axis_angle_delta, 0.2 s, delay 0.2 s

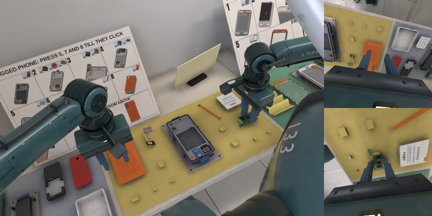R 398 -194 844, 0 0 -100, 100 -7 0, 30. L 410 223 932, 0 0 -100, 9 100 0, 39. Base. Camera 39 223 1422, 66 -26 -70, -47 -87 -13

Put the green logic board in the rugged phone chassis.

right position: 0.1 0.0 -0.3
base: 0.0 0.0 0.0
